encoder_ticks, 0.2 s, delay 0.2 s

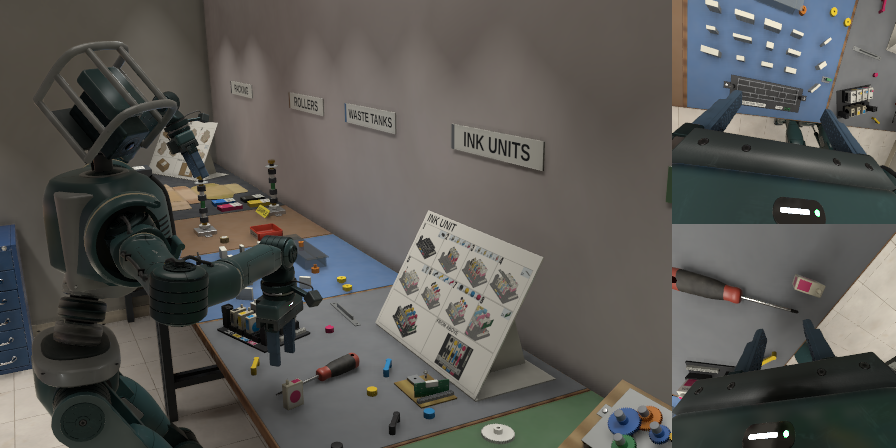R joints 113 91 -119 136 -94 85 92, 290 -338 85, -1 1 -100, -73 -69 0, 52. L joints -1 85 47 121 109 -111 35, 316 387 319, 33 -16 -93, -3 -99 16, 110. Torso joints 369. Base. Camera -112 -1585 703, 38 89 -27, 92 -40 -4
3331,3079,689,3592,975,3019,3093,52,2036,3012,2586,3425,3283,789,2450,110,369,0,0,2048

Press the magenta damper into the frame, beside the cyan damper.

3367,3183,679,3534,956,3062,3260,52,2036,3010,2586,3427,3282,788,2450,110,369,0,0,2048
